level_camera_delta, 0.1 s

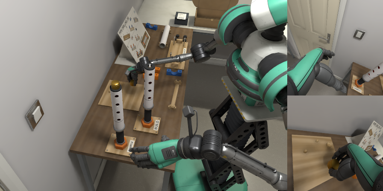R -55 973 1101, 0 100 1, -58 -1 81, 28, tips 15 24 124, 21 67 126, 4 67 126, -12 61 122, -28 63 109. L 26 670 452, -32 70 64, 88 -2 47, 96, tips 15 12 123, 21 -106 124, 4 -106 125, -13 -107 122, -28 -104 102. Base. Camera 1114, 1 70 71, 100 -1 0

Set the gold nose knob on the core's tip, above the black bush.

R492491505499492506485t501517496i499488497m500494498r500501500l500500500 L500501512503502502500t500495501i500505501m500506500r500506500l500504502 B500500500
